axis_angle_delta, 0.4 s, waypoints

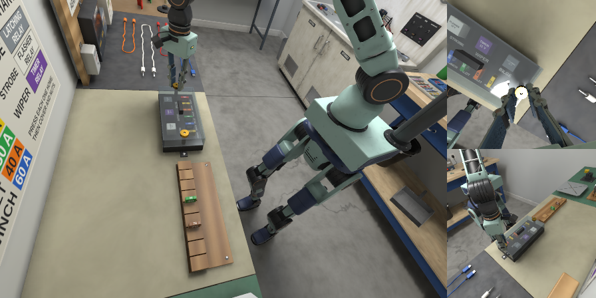R 527 -348 969, 0 0 -100, 64 -77 0, 23. Base. Camera 722 289 1445, -40 -50 -77, -90 38 21

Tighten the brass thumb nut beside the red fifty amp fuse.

position: 0.1 0.2 0.0; rotation: 0.01 -0.01 -1.00 13.0; gripper: 0.0
base: 0.0 0.0 0.0
